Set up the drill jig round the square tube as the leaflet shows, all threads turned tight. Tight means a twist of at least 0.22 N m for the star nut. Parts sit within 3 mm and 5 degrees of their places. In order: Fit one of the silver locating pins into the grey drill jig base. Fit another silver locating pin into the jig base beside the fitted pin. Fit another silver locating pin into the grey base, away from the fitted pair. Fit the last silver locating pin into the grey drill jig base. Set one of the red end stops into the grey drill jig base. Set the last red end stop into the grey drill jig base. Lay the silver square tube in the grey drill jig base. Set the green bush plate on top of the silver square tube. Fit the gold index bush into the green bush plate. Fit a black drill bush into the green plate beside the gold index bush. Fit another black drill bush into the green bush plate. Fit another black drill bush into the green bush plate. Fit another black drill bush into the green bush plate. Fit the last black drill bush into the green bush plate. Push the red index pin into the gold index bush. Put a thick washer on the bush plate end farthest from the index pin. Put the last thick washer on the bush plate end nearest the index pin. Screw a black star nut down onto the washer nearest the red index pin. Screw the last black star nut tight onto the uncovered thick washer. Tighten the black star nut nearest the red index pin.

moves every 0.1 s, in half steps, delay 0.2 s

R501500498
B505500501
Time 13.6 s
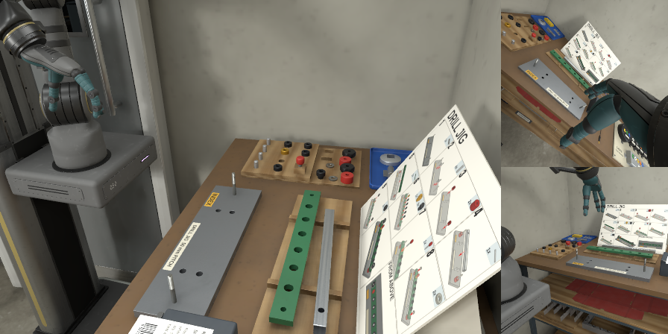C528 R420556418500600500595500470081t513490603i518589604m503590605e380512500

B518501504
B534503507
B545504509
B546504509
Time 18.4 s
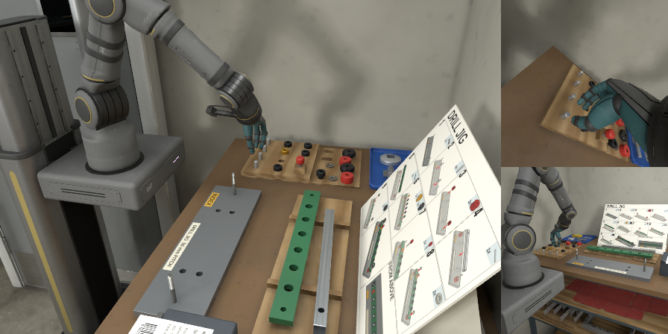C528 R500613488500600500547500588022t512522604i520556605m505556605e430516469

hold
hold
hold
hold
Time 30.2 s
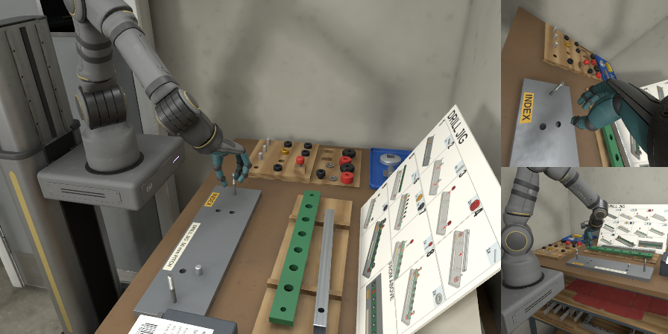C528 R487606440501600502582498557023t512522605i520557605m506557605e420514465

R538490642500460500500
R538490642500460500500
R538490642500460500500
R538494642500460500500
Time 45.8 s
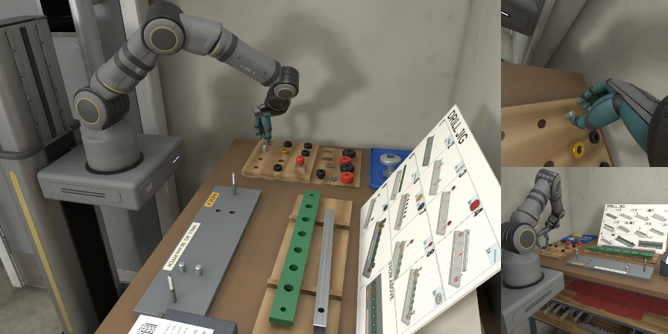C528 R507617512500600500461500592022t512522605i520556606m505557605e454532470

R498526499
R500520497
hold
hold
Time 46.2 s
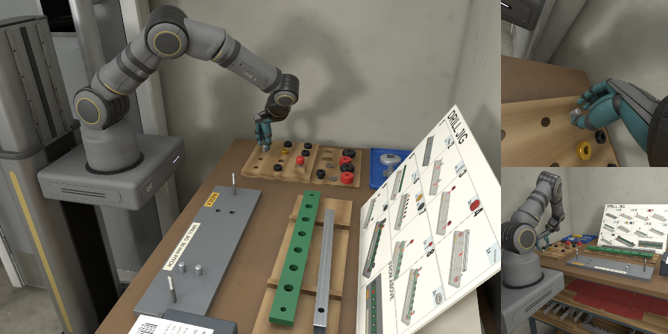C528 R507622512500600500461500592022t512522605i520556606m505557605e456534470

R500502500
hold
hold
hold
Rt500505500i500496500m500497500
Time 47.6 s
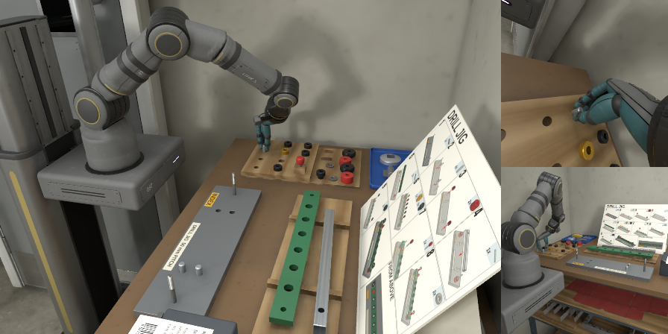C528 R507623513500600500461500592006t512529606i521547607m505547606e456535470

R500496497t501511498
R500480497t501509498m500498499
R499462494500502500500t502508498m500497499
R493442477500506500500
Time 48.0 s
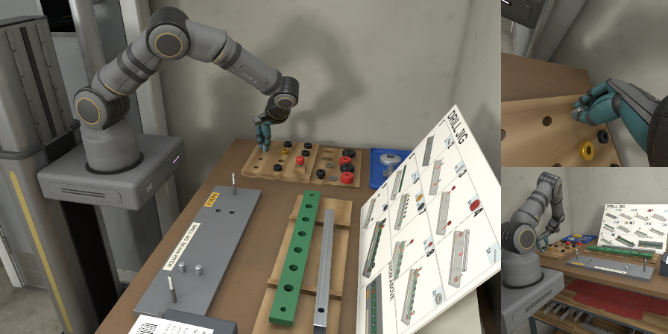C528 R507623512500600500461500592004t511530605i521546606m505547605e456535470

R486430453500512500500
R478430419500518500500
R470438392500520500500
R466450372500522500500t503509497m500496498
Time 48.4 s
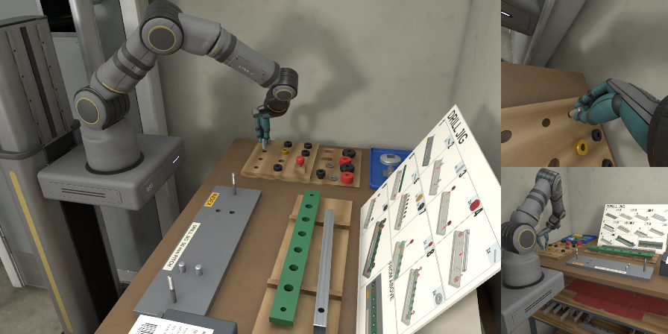C528 R506616510500600500464500593004t511531605i521546606m505548605e452531469

R463460363500524500500i498493498
R462468358500524500500t503510497m500495498
R460472357502524501500t503510497
R460474357502524501500
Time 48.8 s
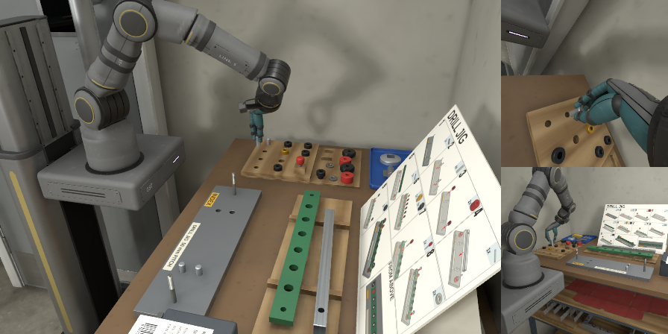C528 R501607492500600500475500597004t511531605i521546606m506547605e442523465

R460476357499524502500m499496498
R460478357499524502500
R462480355499522502500t503509498
R459490355500522500500t503508498i498494498m500497499
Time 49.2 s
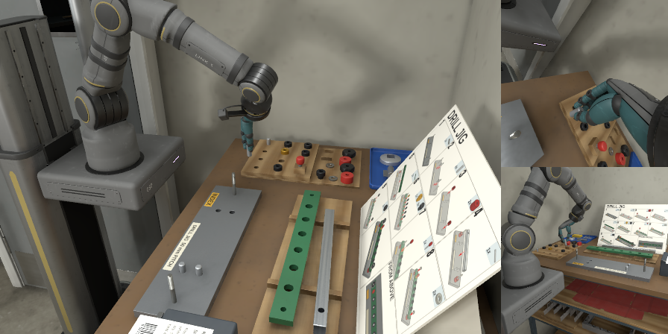C528 R495603470500600501488500599003t512531605i521546606m506547605e434520461

R461504359500522500500
R466534382500522500500
R475564412499522502500
R487580446499518502500
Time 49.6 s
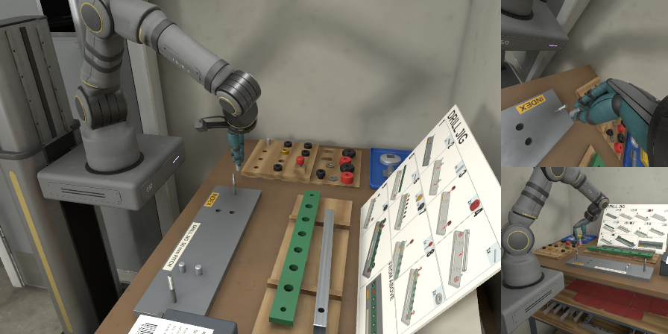C528 R489601447500600500500500600003t512530605i521546606m505546605e431521456

R493582474499514502500
R496566489t504509498i498493498
R498548496t504510497
R500528500
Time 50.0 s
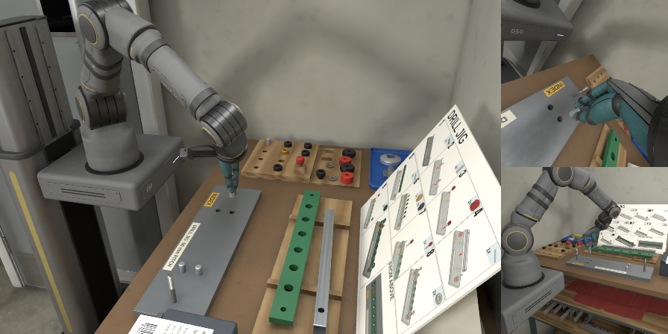C528 R486611436500600500511500599003t512530605i521546606m505546605e432526449

R500514500t503510497m500497498
Ri497492497
hold
hold
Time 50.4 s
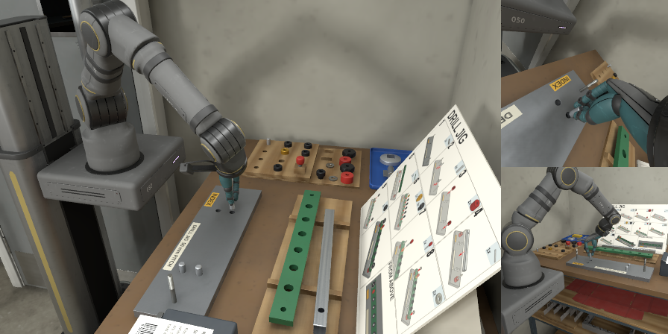C528 R486618435500600500512500599003t513531605i522547607m505546605e433528447

R501500498502502501500
R501502498505502504500
R501502498508500506500
R501506498508500506500
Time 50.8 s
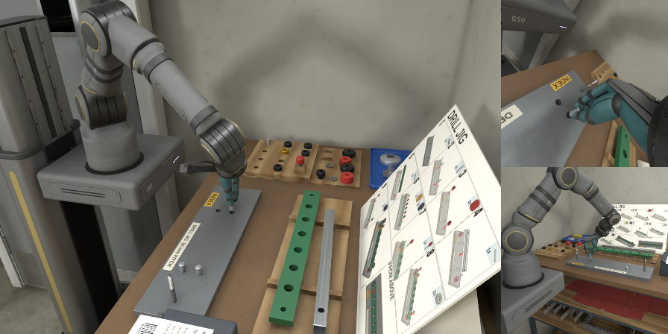C528 R486618435500600500513500599003t513531605i522547607m506546605e433528447

R501514498
R501522498503500502500
R500526500
R500526500
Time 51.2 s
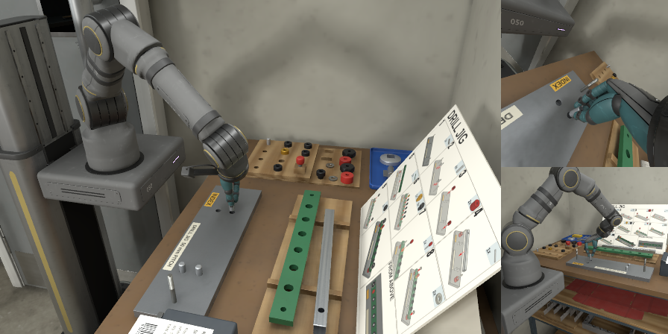C528 R486619435497600504513497599003t513531605i522547607m506546605e434530445

hold
hold
R500504500
hold
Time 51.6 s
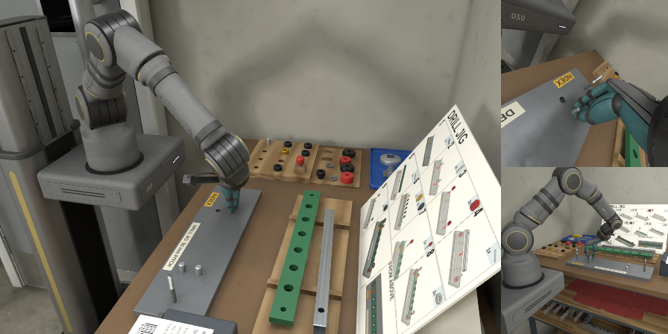C528 R486623435496600505513496599003t513531605i522547607m506546605e436532444

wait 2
Rt502507498i498494498m500498500
Rt501502500i499498500m500499500
Rt500499500i500501500m500501500
Rt500499500i500501500m500502500
Rt500498500i500503500m500502500
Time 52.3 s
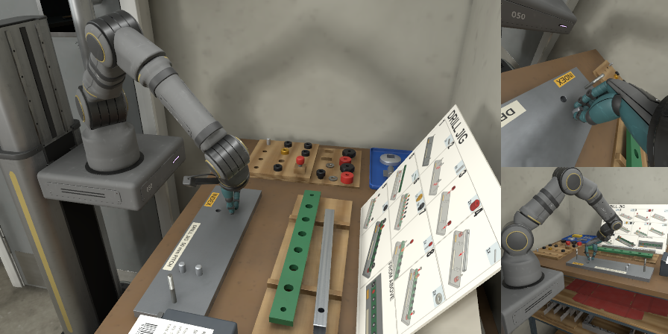C528 R486623435496600504513496599004t512530605i522547607m506546605e436532443

Rt500498500i499501499m500503500
Rt501496499i501509499m500506500
Rt501492499i500511498m500510500
Rt501494499i499512497m500507500
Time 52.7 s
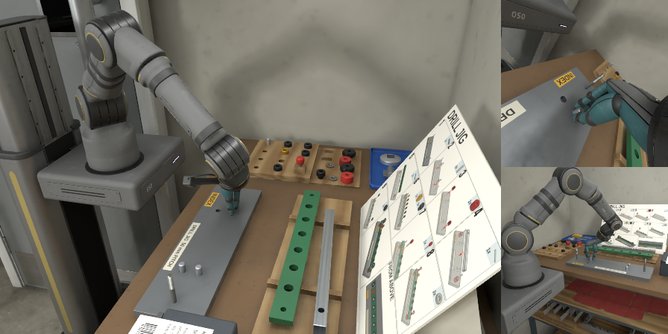C528 R486623435496600504513496599008t512527606i521547607m506549605e436532443

Rt500497499i499506499m500503500
Ri499501500
hold
R501496498
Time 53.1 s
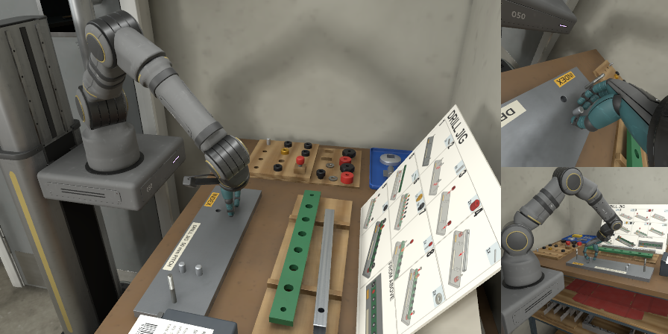C528 R486623435496600504513496599024t513521604i520558605m506557605e436532443

R500480500
R500458500
R500430500
R502410504
R509404527500492500500
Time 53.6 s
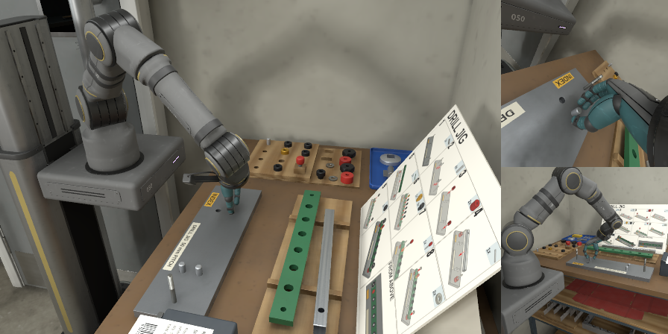C528 R486621435496600505513496599022t513522604i520557605m506557605e435531444

R517410559500482500500
R527434595498476499500
R533460623500472497500
R536482638500470497500
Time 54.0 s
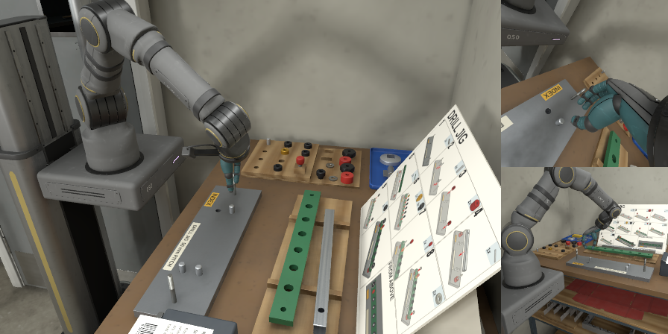C528 R487607439496600504510496599022t513522604i520557605m506557605e432525450

R538496645500468497500
R539504648498468499500
R539508648498468499500
R539510648500470497500
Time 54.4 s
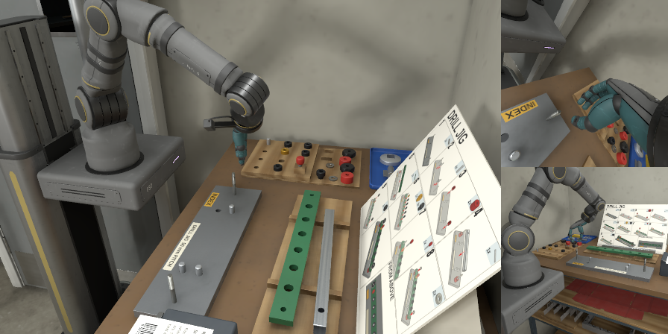C528 R492602458497600503494497600022t513522604i520557605m506557605e434522457

R539510648500470497500
R539510648500470497500
R539510648500468497500
R539512648500468497500
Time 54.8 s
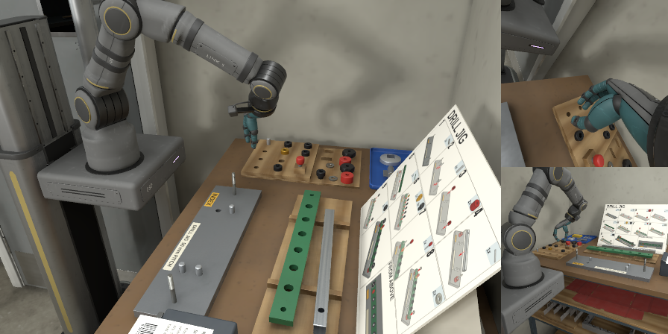C528 R499604482497600501477498597022t513522604i520557605m506557605e439523462

R539514648500470497500
R538518642500470497500
R534526631500472497500
R526538599500476497500
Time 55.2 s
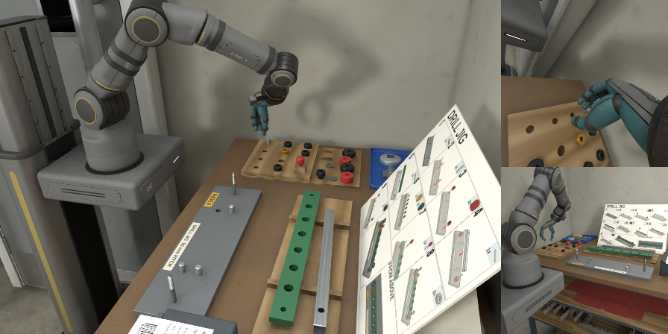C528 R505606505498600500461499592022t513522604i520557605m506557605e449528468

R516550566501482498500
R508550535
R503542515501494498500
R502526504
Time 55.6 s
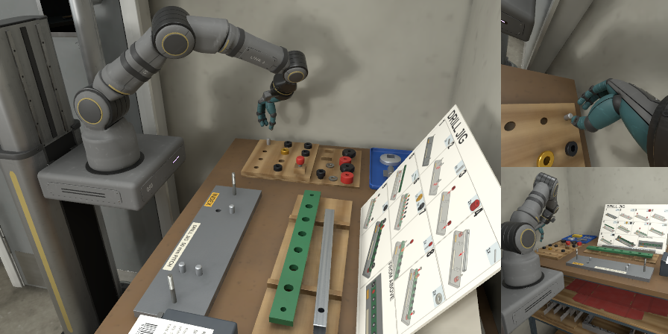C528 R510611522499600499448500586022t513522604i520557605m506557605e458536475

hold
hold
hold
hold
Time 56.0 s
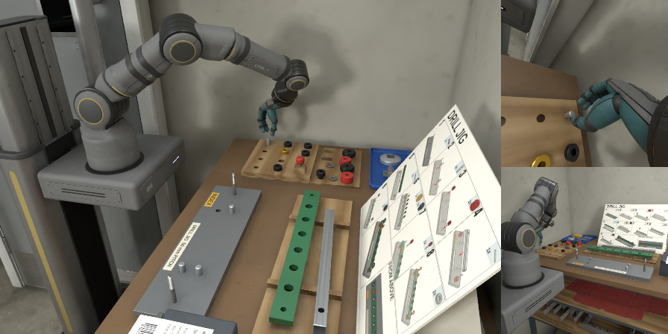C528 R510616525500600500446500584022t513522604i520557605m506557605e461539476

R498508499
R498518499
R498528499
R498530499
R500526497
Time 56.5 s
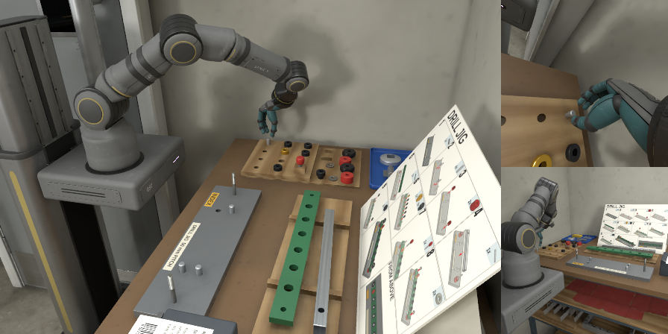C528 R510618525500600500446500584022t513522604i520557605m506557605e461540476

R500520497
hold
hold
R500500500
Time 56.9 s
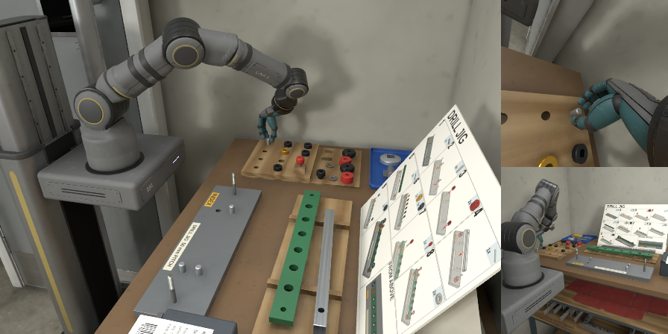C528 R510622524500600500446500584022t513522604i520557605m506557605e462541476

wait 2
Rt500504500i500496500m500496500
hold
Rm500495500
Rt500503500i500496500m500495500
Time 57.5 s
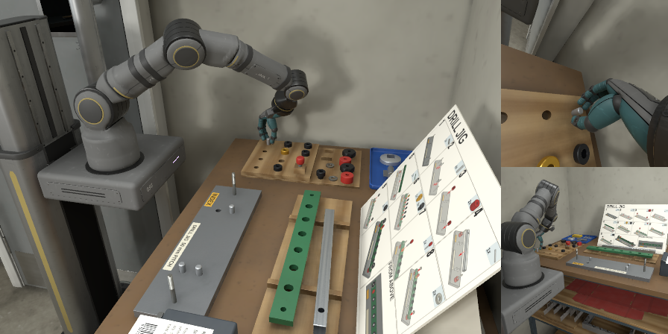C528 R510623525500600500446500584021t513522604i520556605m506556605e462542476

Rt500503500m500495500
Ri500496500m500495500
Rt500503500i500496500m500495500
Rt500503500i500496500m500495500
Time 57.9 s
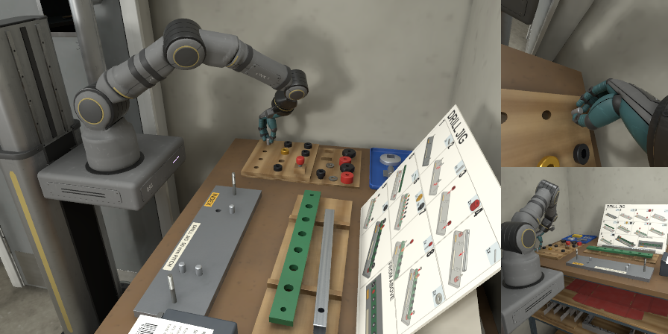C528 R510623525500600500446500584011t513527604i520551605m506550605e462542476

Rt500499500i500496500m500499500
Rt500502499i500499499m500499499
Rt500507498i499498499m499498498
Rt500507498i499500499
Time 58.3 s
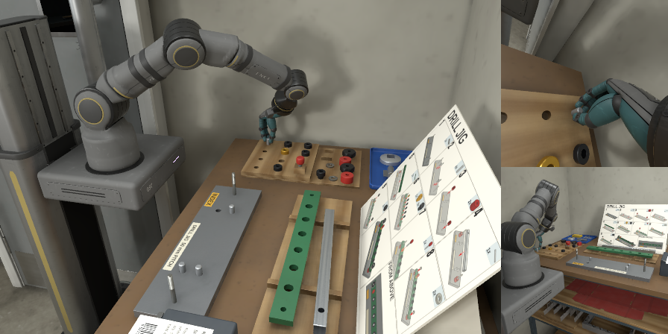C528 R510623525500600500446500584007t513527605i520548606m506546606e462542476

R500490497t500505499m500498500
R500472497t501503499i500498499m500499500
R496452486500508500500
R486434466500516500500
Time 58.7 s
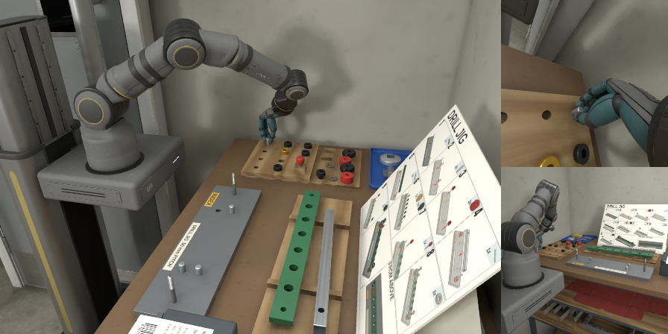C528 R510623525500600500446500584005t513529604i520549605m505545605e462542476

R477430436500526500500e438430472
R463434405500534500500
R456446381500540500500t500504499i499497499m500498499
R450458369500542500500t500505499
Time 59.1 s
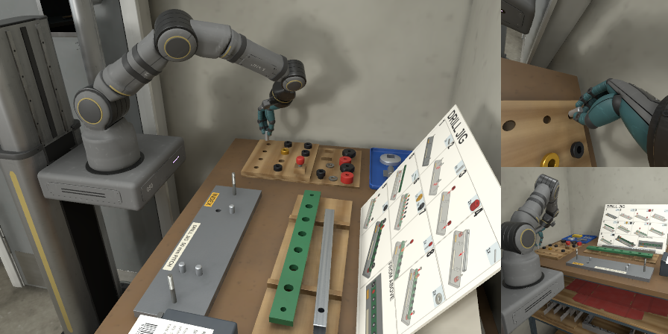C528 R509614521500600500452500588005t513529604i520549605m505545605e457535473

R448468362500542500500i499496499
R447476361502542501500
R446478358502542501500
R446480358500542503500
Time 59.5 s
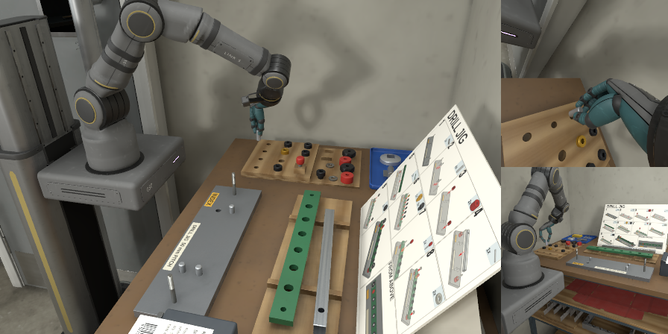C528 R502607501501600500472500596005t513529604i520548605m505545605e443524467

R446478358499542502500
R447478361499540502500
R447480361499540502500
R448482359500542500500
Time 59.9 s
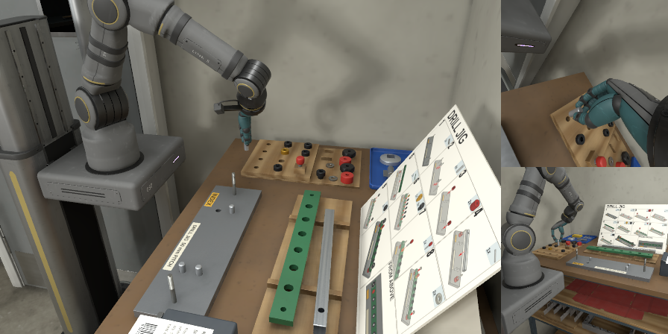C528 R493603479500600500495500600005t513529604i520548605m505545605e431518465

R446488358500542500500
R446496358500542500500t500504499i499497499
R452520373499540502500t500503499i499498499m500499499
R461552398499540502500
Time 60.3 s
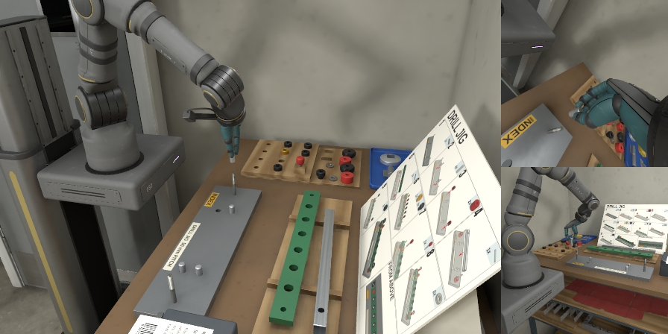C528 R485600457500600500517500598005t513529604i520548605m505545605e424516464

R473576431499536502500m500499500
R485584460499528502500t500504499
R494576482500520500500i500497499
R498558493t500505499
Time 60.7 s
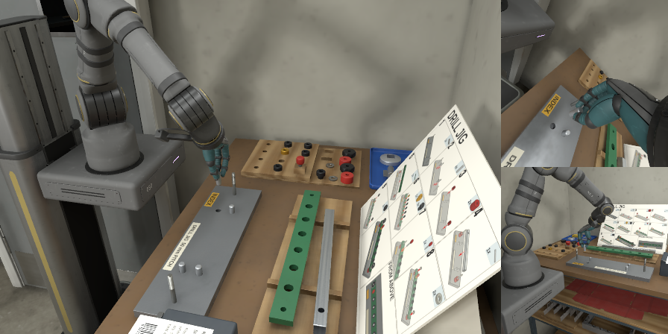C528 R479606440500600500538500592005t513529604i520548605m505545605e423517459

R498538499t500506499i500496499m500498499
R500520500i499496499
hold
hold
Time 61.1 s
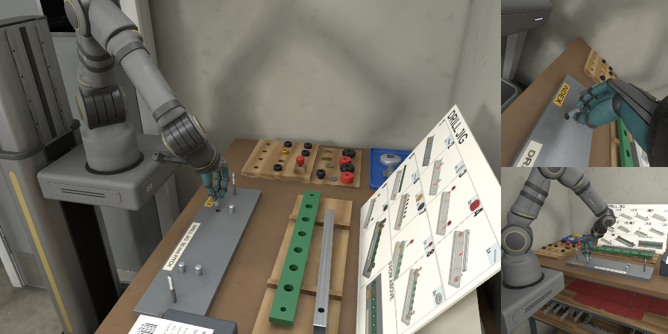C528 R478617438500600501546499589005t513529604i520548605m505545605e425520454

hold
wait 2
R503502500
R504506498
R502516497
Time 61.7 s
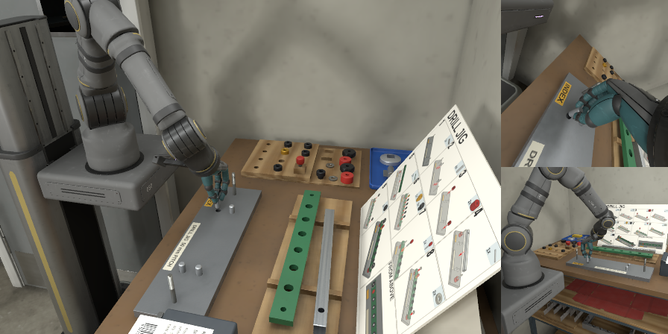C528 R478618438500600500546500589005t512529604i520548605m505545605e425520453

R501524498
R500528500
R500526500
hold
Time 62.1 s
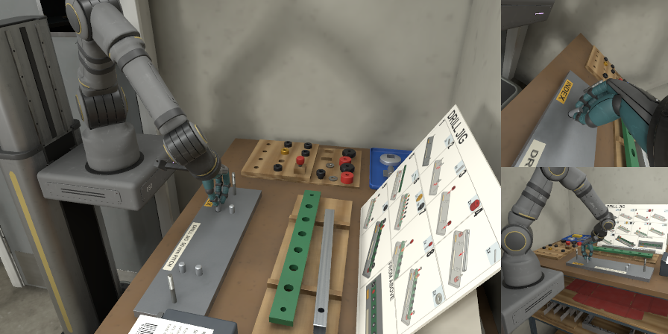C528 R478620438500600500546500589005t512529604i520548605m505545605e426521452

hold
hold
hold
hold
